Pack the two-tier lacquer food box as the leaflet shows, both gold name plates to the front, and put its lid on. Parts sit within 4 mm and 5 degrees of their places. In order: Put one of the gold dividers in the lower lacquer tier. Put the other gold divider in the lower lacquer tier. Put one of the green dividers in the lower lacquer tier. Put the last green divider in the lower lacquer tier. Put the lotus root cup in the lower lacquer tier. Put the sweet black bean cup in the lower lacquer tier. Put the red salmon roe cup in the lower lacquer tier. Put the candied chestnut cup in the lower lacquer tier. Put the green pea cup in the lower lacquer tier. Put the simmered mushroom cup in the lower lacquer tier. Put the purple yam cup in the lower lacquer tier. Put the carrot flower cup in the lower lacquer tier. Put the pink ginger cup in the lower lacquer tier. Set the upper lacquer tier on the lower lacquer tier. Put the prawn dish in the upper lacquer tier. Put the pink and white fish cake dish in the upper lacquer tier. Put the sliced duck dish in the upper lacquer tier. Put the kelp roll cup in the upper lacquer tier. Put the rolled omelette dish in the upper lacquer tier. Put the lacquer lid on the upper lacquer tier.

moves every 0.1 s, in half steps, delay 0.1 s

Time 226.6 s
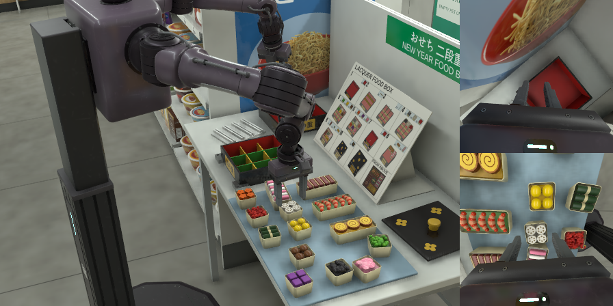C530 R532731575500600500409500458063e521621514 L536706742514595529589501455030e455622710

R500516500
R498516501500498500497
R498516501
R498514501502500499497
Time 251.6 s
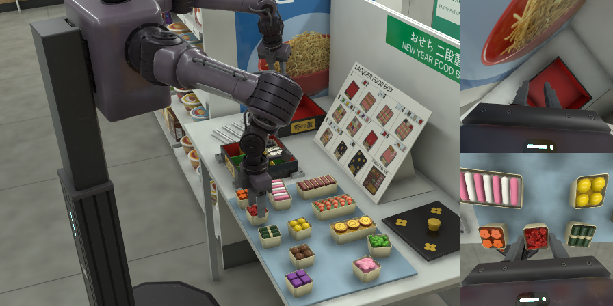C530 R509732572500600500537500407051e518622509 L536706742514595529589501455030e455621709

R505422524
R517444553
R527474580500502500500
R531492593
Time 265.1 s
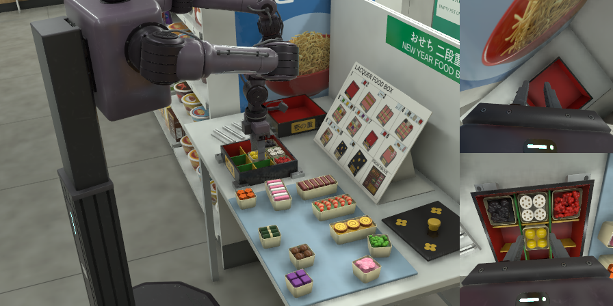C530 R512737649500600500532500405051e526633585 L535706743514595529589500455030e455621710

hold
R499498498
hold
hold
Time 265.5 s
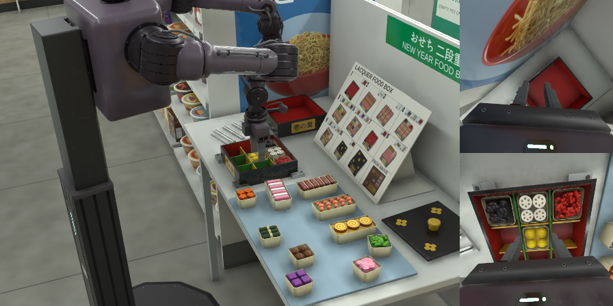C530 R512737649500600500532500405057e526633585 L535706743514595529589500455030e455621710

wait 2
R499476496e504482501
R500452492500498500500
R507444469500490500500
R513450441500480500500
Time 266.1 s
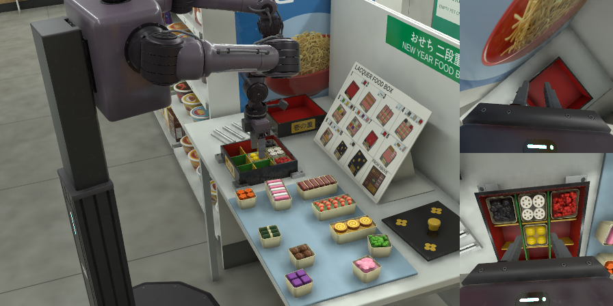C530 R513730648500600500533500406057e528628581 L535706743514595529589500455030e455621710

R522470416500474500500
R527490404500474500500
R530498401500474500500
R532498402500474500503
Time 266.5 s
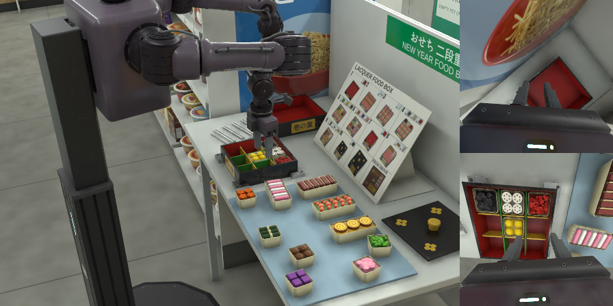C530 R518725630500600500550500414057e533622562 L535706742514595529589500455030e455621710

R535500403500474500500e502480413
R536500405500472500500e496478420
R538500407500472500500
R542502407500474500500
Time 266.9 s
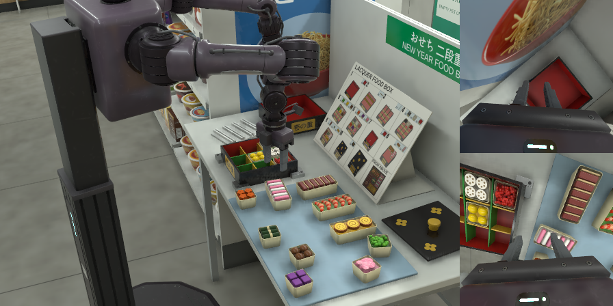C530 R527725608500600501568500426060e533618542 L535706742514595529589501455030e455621710

R547502408498474501500
R547500410498474501500
R548500412500474500500e473500427
R551500413500472500500e471502434
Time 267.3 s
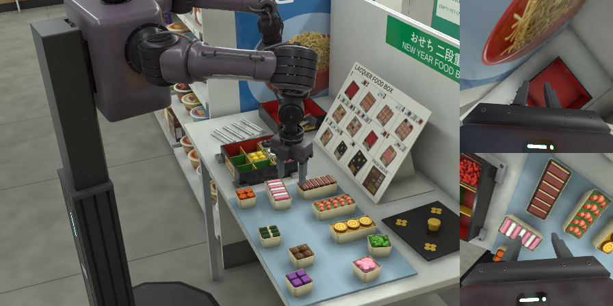C530 R537725588500600500581500441060e527616524 L535706742514595529589501455030e455621710

R555500414500472500500e473500448
R558500417499474498500e474508456 Le508502491
R559500419499474498500e476508463
R559502419498472501503
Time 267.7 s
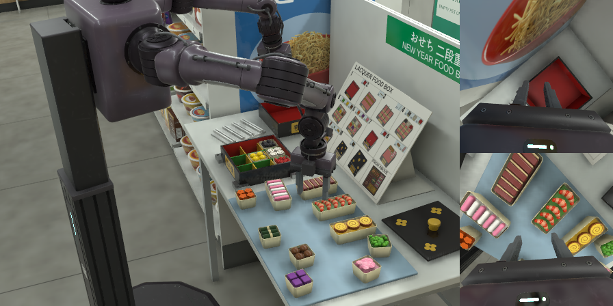C530 R550726569500600501591500459060e520617512 L535706742514595529589501455030e455621709

R562500424500472500500
R565498425499474498500
R567500425499474498500
R568500429500472500500
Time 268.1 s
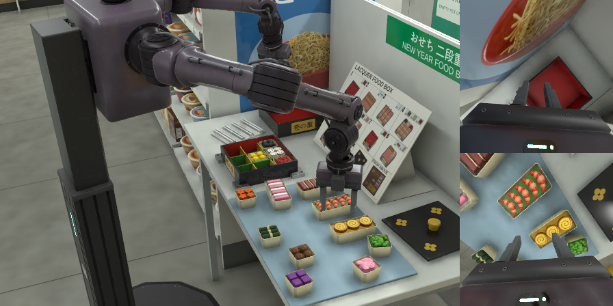C530 R565726552500600500598500479063e518617509 L536706742514595529589501455030e455621709

R567500433500474500500
R565498440499476498500
R552498452499482498500
R534498467497490499500
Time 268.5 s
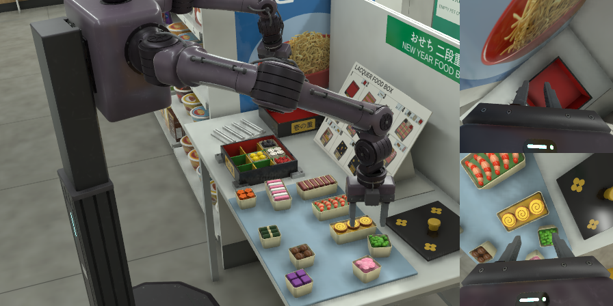C530 R581727537500600501600500498063e521618514 L536706742514595529589501455030e455621709

R514496485
R503496497
hold
hold
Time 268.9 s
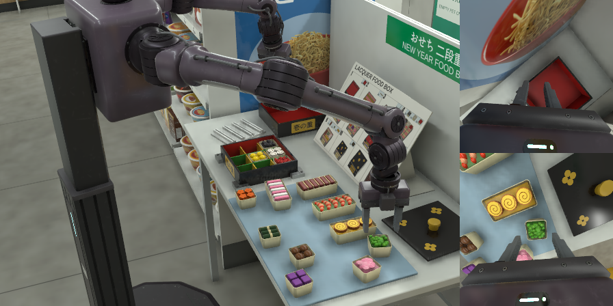C530 R584727534500600500600500500063e522618515 L535706742514595529589501455030e455621710

R496498499
hold
R496502501
R497508503
R497514503
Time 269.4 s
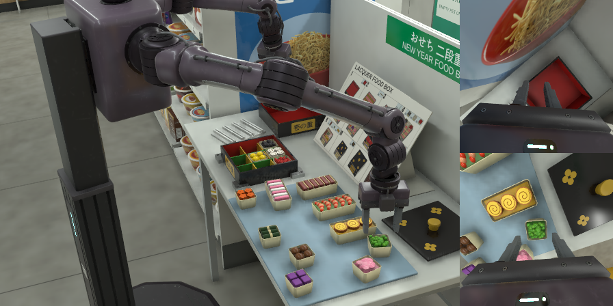C530 R584728534500600500600500500063e523618515 L536706742514595529589501455030e455621710

R499514503
R496514501500500500497
R497514503
R497514503
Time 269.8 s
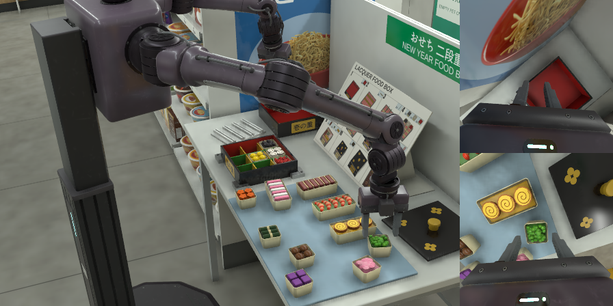C530 R584732535500600500600500500060e524620517 L536706742514595529589501455030e455621710

R496516501
R497516499502500499497
R498514501
R496510501500500500497
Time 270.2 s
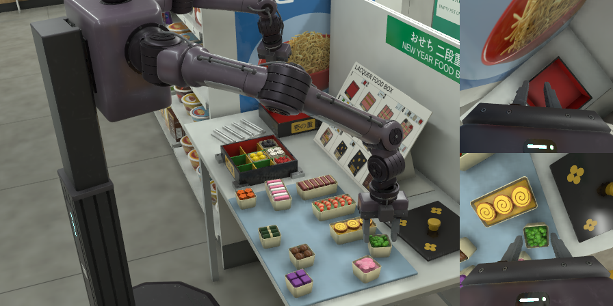C530 R584736535500600501600500500057e524622518 L536706742514595529589501455030e455621710

hold
R496498501500500500497
hold
hold
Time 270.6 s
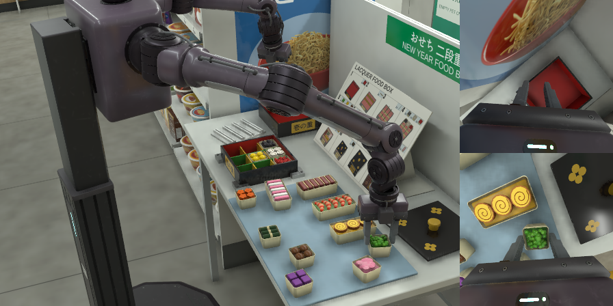C530 R584737535500600501600500500052e524623519 L536706742514595529589501455030e455621710

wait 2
R496496501499500498497
R495496504499500498496
R497496503500500500509
R498496501
R496496499500500500497
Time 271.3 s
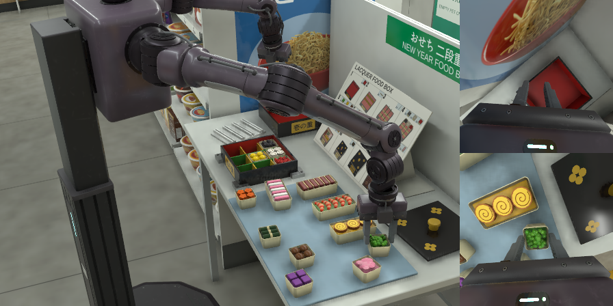C530 R584737535500600501600500500050e524622519 L535706742514595529589501455030e455621710

R496496499500500500496
R498496501500500500509
hold
R496498501500500500509
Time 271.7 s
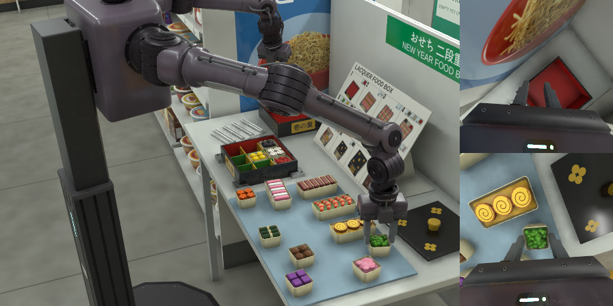C530 R584736535500600501600500500050e524622519 L536706742514595529589501455030e455621710

R496498501500500500497
R496496501500500500496
R496496501499500498509
hold
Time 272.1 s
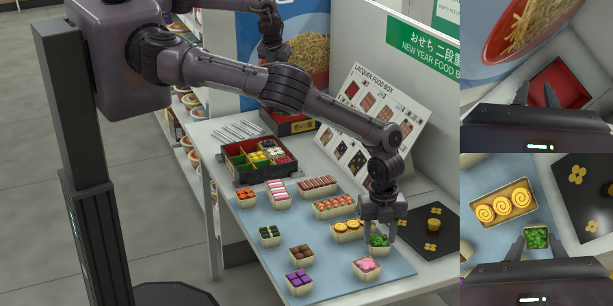C530 R584736535500600501600500500050e524622518 L536706742514595529589501455030e455621710

R497496499500500500500
hold
R496498501
hold
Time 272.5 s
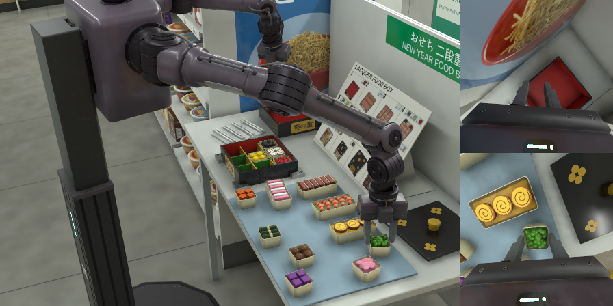C530 R584736535500600501600500500050e524622519 L536706742514595529589501455030e455621710

hold
R498496501500500500509
hold
hold
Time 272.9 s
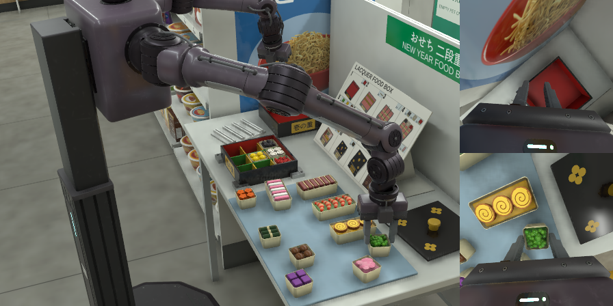C530 R584736535500600501600500500051e524622519 L536706742514595529589501455030e455621710

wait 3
R496472499
R494444502
R490424514500498500500
R478420532
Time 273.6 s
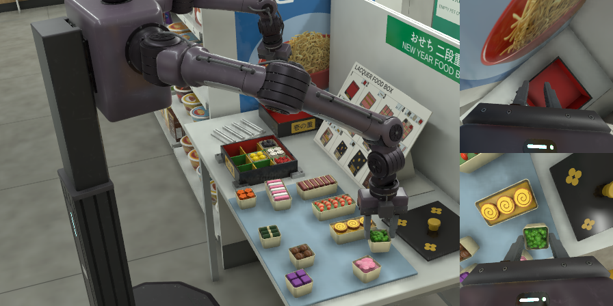C530 R584729536500600501600500501051e522618514 L536706742514595529589501455030e454621710

R463444557500496500500
R450476581498494501500
R444494591498494501500
R445498592500494500500
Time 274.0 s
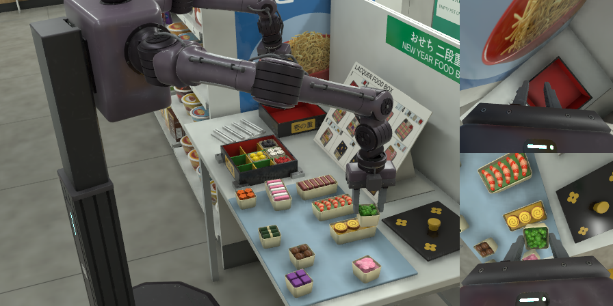C530 R575719550500600500600500504051e521615513 L535706742514595529589501455030e455621709

R443500593502492499500
R442498591502492499500
R444498591500494500500
R444498591500494500500
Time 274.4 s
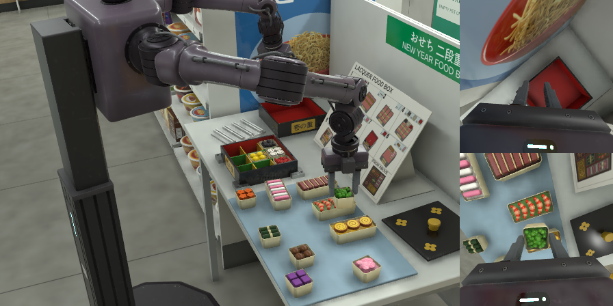C530 R563719570500600500600500510051e524616518 L536706742514595529589501455030e455621710

R443498593501494502500e530498556
R442498591501494502500
R444498591500494500500
R444500591500494500500
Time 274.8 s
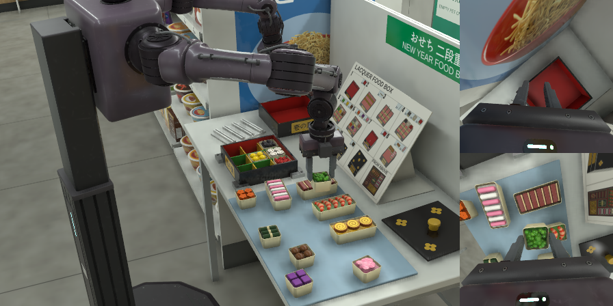C530 R551720591500600500599500514051e530616530 L536706742514595529589501455030e455621709

R445498592502492499500
R444498591502492499500
R444498591500494500500
R444498591500494500500e510506593
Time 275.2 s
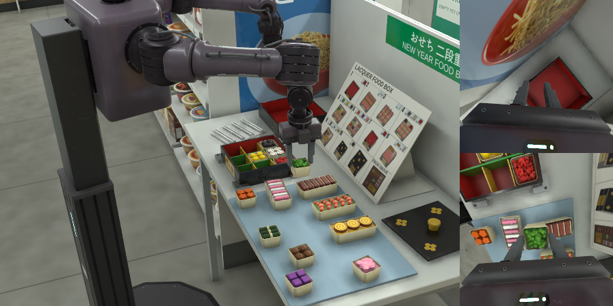C530 R539720611500600500598500520051e534618547 L535706742514595529589501455030e455621710

R444498591500494500500
R444498589500494500500
R444498589502494499500
R446498590502494499500
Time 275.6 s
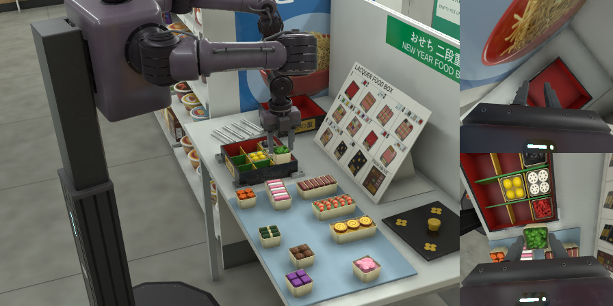C530 R526720632500600500597500524051e533620567 L535706743514595529589500455030e454621710

R446498588500494500500
R446498588500492500500
R448500587502492499500
R450502581502494499500
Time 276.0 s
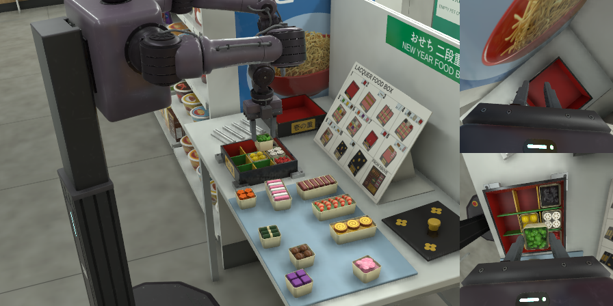C530 R514720652500600500596500529051e527623587 L535706743514595529589500455030e454621710

R460510561
R476516537500498500500
R490512514
hold
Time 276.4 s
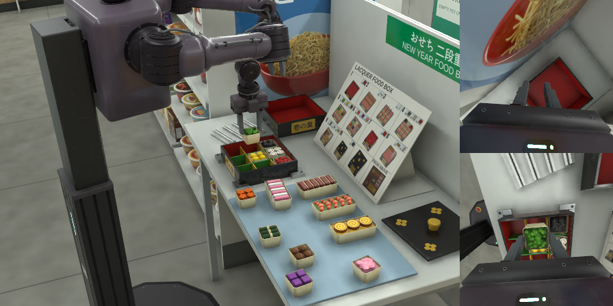C530 R507723664500600500595500532051e520625597 L535706743514595529589500455030e455621710

R501498496502500499500
hold
R499498498
R501502497
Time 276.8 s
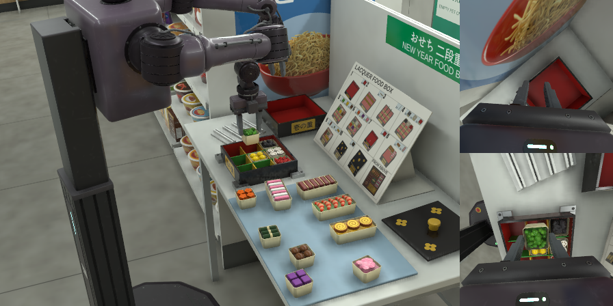C530 R507723664500600500595500532051e521625597 L535706742514595529589500455030e454621710

R503508495
R502520493
R501532496
R499540496
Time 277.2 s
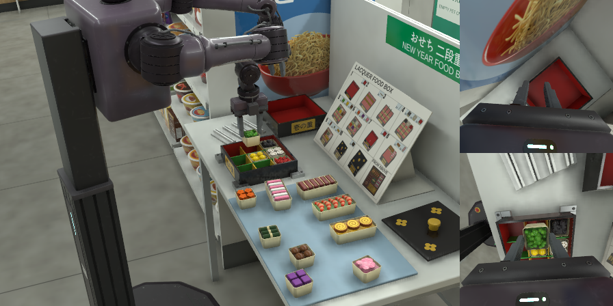C530 R507726664500600500595500532051e520628597 L535706743514595529589500455030e454621710

R499538496
R497528499
R499518498500500500510
R499508496500500500507
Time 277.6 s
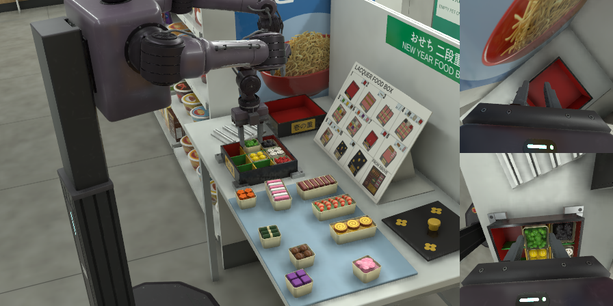C530 R507734664500600500595500532051e518632599 L535706743514595529589500455030e454621710

hold
hold
hold
hold
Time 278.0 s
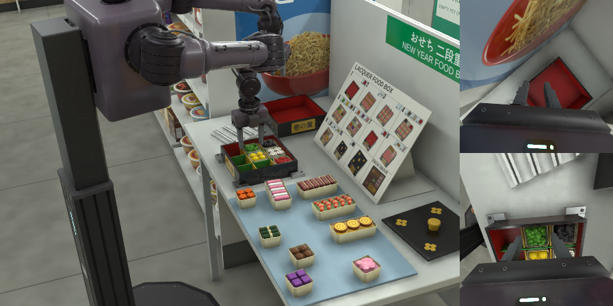C530 R507735664500600500595500532058e518632599 L535706743514595529589500455030e454621710

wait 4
R500500494
hold
hold
hold
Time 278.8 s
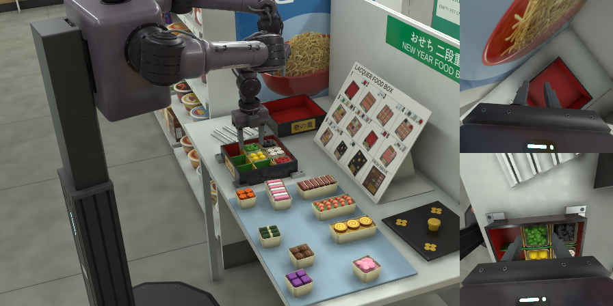C530 R507735663500600500595500532058e519632598 L535706743514595529589500455030e455621710

R501476496
R502454487500502500500
R507450460500512500500
R512460429500524500500
